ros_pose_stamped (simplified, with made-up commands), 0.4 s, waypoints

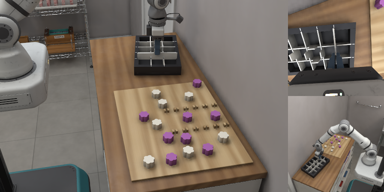R 615 132 77, 0 0 -100, -20 -98 0, 3. Base. Camera 325 -1080 723, 15 80 -57, 98 -19 -1
pose: {position: {x: 0.6150, y: 0.1325, z: 0.0774}, orientation: {x: 0.995, y: -0.098, z: 0.000, w: 0.002}}
gripper: {position: 0.0033}
base: {forward: 0.0000, left: 0.0000, turn_left: 0.000}

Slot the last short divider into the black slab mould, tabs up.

pose: {position: {x: 0.6146, y: 0.1309, z: 0.0754}, orientation: {x: 0.995, y: -0.098, z: 0.000, w: 0.001}}
gripper: {position: 0.0003}
base: {forward: 0.0002, left: 0.0000, turn_left: 0.000}
